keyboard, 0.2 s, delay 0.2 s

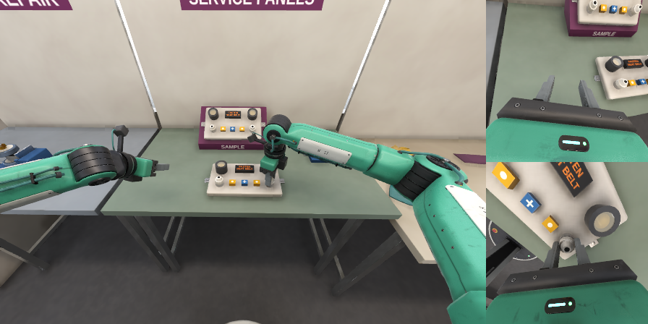R 101 464 452, 0 100 0, 50 -1 87, 30. L -289 391 445, 21 65 73, 96 0 -27, 50. Base. Head 0 40. Camera 518, 0 64 76, 100 0 0

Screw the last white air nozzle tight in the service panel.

R> e24 x9
